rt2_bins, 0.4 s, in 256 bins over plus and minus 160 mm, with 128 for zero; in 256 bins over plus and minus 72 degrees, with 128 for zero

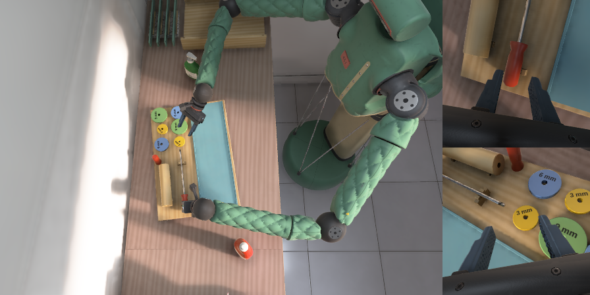R 878 -127 106, 63 33 -70, 44 -90 -3, 60. L 978 214 100, 27 -38 -88, -90 22 -37, 36. Base. Camera 875 544 1607, -8 -33 -94, -93 37 -5

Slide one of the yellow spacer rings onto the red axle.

0 136 123 105 125 131 124 116 128 128 128 128 128 128 172 128 128 128
